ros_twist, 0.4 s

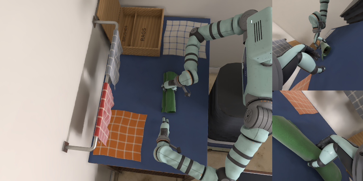R 462 20 17, 5 0 -100, 100 1 5, 33, tips 12 4 104, 19 50 106, 3 51 105. L 459 228 47, 4 -48 -88, -8 87 -48, 30, tips 12 -18 104, 17 -60 105, 3 -61 105. Base. Camera 453 574 1364, 13 -37 -92, -99 -12 -9

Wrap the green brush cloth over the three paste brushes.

right_twist: {linear: {x: -0.001, y: -0.001, z: 0.024}, angular: {x: 0.00, y: 0.00, z: 0.00}}
right_gripper: {position: 0.018}
right_thumb: {thumb_x: 0.001, thumb_y: 0.003, thumb_z: -0.003}
right_index: {index_x: 0.000, index_y: 0.000, index_z: 0.000}
right_middle: {middle_x: -0.001, middle_y: -0.004, middle_z: 0.000}
left_twist: {linear: {x: 0.000, y: 0.000, z: 0.000}, angular: {x: 0.00, y: 0.00, z: 0.00}}
left_gripper: {position: 0.030}
left_thumb: {thumb_x: 0.000, thumb_y: 0.000, thumb_z: 0.000}
left_index: {index_x: 0.000, index_y: 0.000, index_z: 0.000}
left_middle: {middle_x: 0.000, middle_y: 0.000, middle_z: 0.000}
cmd_vel: {linear: {x: 0.000, y: 0.000}, angular: {z: 0.000}}
